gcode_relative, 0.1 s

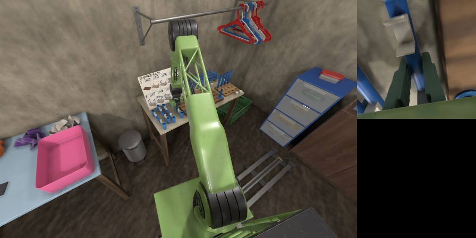R 849 -99 12, 0 0 -100, 23 -97 0, 19. Base. Camera 14 169 890, 62 -22 -75, -33 -95 0

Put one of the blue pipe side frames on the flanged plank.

G91 G1 X0.0 Y0.0 Z5.7 A0.0 B0.0 C0.0 S0.4
